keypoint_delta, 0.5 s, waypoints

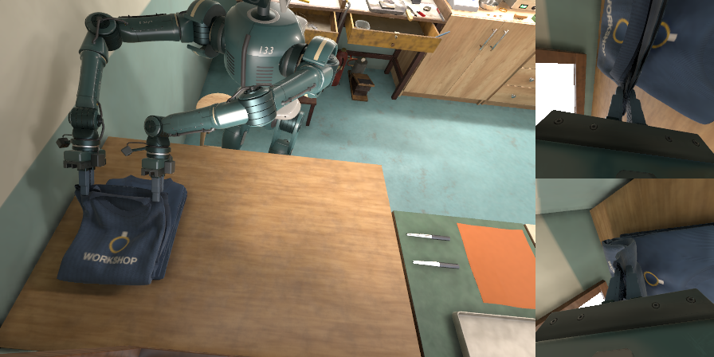R -495 687 372, -6 68 -73, 5 73 68, 7. L -288 692 361, -6 69 -72, 5 73 69, 8. Base. Camera 1663, 6 84 54, 100 -7 0

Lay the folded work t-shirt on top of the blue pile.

R501546540502522519501512516 L503545542500510514501519517 B500500500
